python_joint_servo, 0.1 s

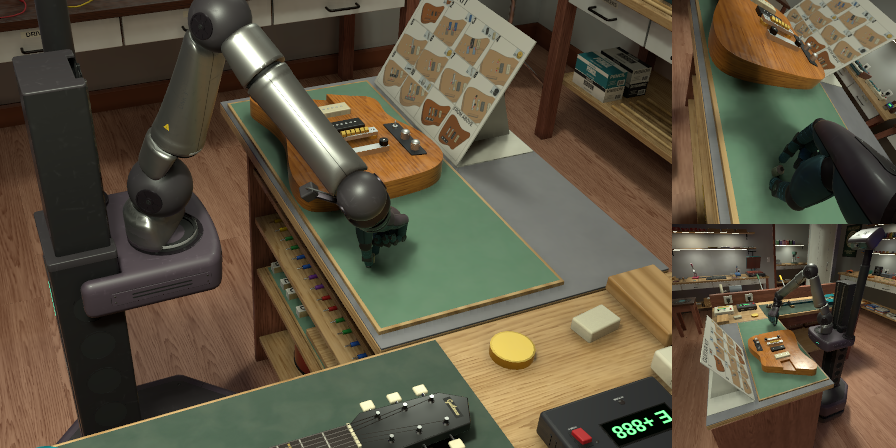R joints 35 22 -21 107 50 70 -125, 381 -221 885, 2 3 -100, 71 71 3, 11, tips 15 29 124, 16 66 125, 7 43 75, -10 40 66, -21 39 60. Torso joints 558. Base. Camera -184 -1321 1831, 33 74 -58, 92 -39 2
arm.servo_j([0.613, 0.379, -0.360, 1.865, 0.864, 1.230, -2.179])
arm.gripper.move(0.011)
arm.move_thumb(0.015, 0.029, 0.124)
arm.move_index(0.016, 0.066, 0.125)
arm.move_middle(0.007, 0.043, 0.075)
arm.move_ring(-0.010, 0.040, 0.066)
arm.move_little(-0.021, 0.039, 0.060)
torso.move(0.558)
base.move(0.000, 0.000, 0.000)

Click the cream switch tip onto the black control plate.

arm.gripper.move(0.007)
arm.move_thumb(0.015, 0.033, 0.124)
arm.move_index(0.016, 0.062, 0.125)
arm.move_middle(0.006, 0.044, 0.074)
